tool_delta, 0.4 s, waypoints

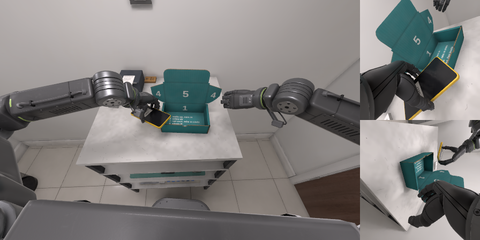R 213 379 356, 15 70 70, -98 17 5, 50, tips 13 8 104, 18 70 105, 3 71 105, -10 71 102, -23 72 92. L -116 399 320, -3 100 -3, -54 -5 -84, 69, tips 12 2 105, 18 -80 105, 3 -80 106, -11 -75 102, -24 -76 91. Base. Camera 1355, 0 81 59, 100 0 0

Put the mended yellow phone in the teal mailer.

R501498501500500500501t500500500i500499500m500500500r500500500l500500500 L603396508506502438485t501480501i500512501m500505500r501501500l500500500 B500500500
